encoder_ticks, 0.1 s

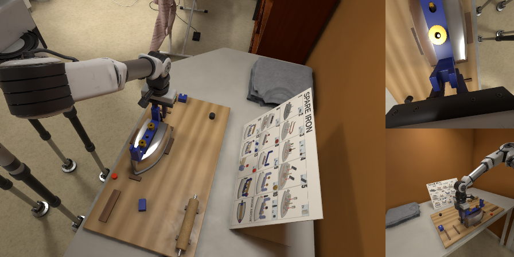R joints 40 124 -101 131 -69 61 172, 568 143 88, 0 0 -100, -100 0 0, 22. Torso joints 602. Base. Camera 786 -374 752, -10 59 -80, 96 27 7
2508,3454,898,3544,1261,2741,4008,22,602,0,0,2048

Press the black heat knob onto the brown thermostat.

2515,3402,976,3495,1274,2843,3995,22,601,0,0,2048
